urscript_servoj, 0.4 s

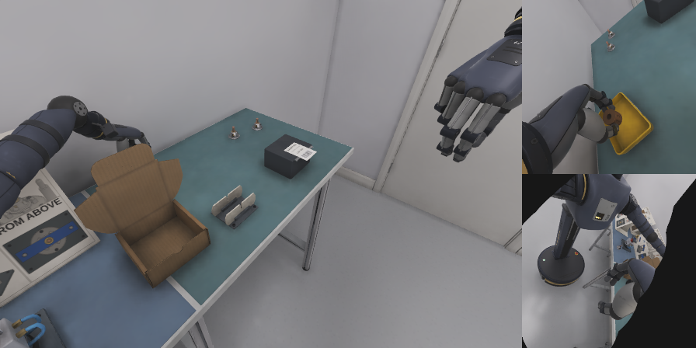R joints 130 49 -114 78 -29 105 91, 460 -270 332, 0 0 -100, -56 83 0, 40, tips 15 20 124, 23 74 125, 6 74 126, -10 40 66, -21 40 59. L joints 76 43 -62 45 88 -62 -31, 714 406 83, 0 0 -100, -90 43 0, 25, tips 15 -26 124, 24 -66 125, 7 -66 125, -10 -43 56, -22 -42 51. Torso joints 671. Base. Camera 135 5 532, 77 5 -64, 6 -100 0
servoj([2.2718, 0.8564, -1.9970, 1.3577, -0.5005, 1.8270, 1.5915]) # right
rq_move(150) # right
set_thumb([0.015, 0.020, 0.124]) # right
set_index([0.023, 0.074, 0.125]) # right
set_middle([0.006, 0.074, 0.126]) # right
set_ring([-0.010, 0.040, 0.066]) # right
set_little([-0.021, 0.040, 0.059]) # right
servoj([1.3218, 0.7542, -1.0870, 0.7896, 1.5331, -1.0875, -0.5343]) # left
rq_move(188) # left
set_thumb([0.015, -0.026, 0.124]) # left
set_index([0.024, -0.066, 0.125]) # left
set_middle([0.007, -0.066, 0.125]) # left
set_ring([-0.010, -0.043, 0.056]) # left
set_little([-0.022, -0.042, 0.051]) # left
set_torso([0.671])
set_base([0.000, 0.000, 0.0000])

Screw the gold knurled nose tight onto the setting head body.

servoj([2.2713, 0.8557, -1.9970, 1.3568, -0.5004, 1.8272, 1.5913]) # right
set_little([-0.022, 0.040, 0.058]) # right
servoj([1.2905, 0.7416, -1.0780, 0.7661, 1.5355, -1.0596, -0.5595]) # left
rq_move(228) # left
set_thumb([0.016, -0.038, 0.121]) # left
set_index([0.023, -0.059, 0.123]) # left
set_middle([0.006, -0.061, 0.123]) # left
set_base([0.000, 0.000, -0.0006])
